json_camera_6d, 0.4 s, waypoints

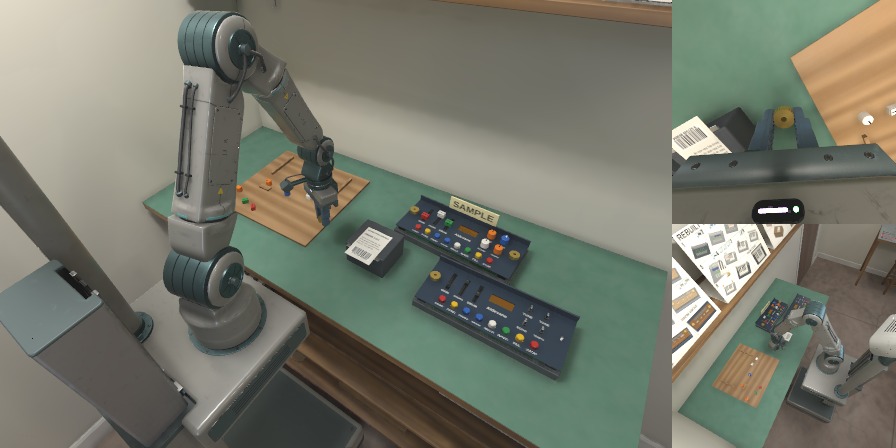R -36 -17 1058, 5 72 69, -48 -59 65, 23. Base. Camera 820, -6 -72 -69
{"arm": {"position": [-0.036, -0.017, 1.058], "rotation": [-0.876, 0.365, -0.315, -0.480, -0.588, 0.651], "gripper": 0.023}, "base": [0.000, 0.000, 0.000]}

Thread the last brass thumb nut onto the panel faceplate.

{"arm": {"position": [0.065, 0.026, 1.004], "rotation": [-0.772, 0.467, -0.431, -0.633, -0.511, 0.581], "gripper": 0.000}, "base": [0.000, 0.000, 0.000]}
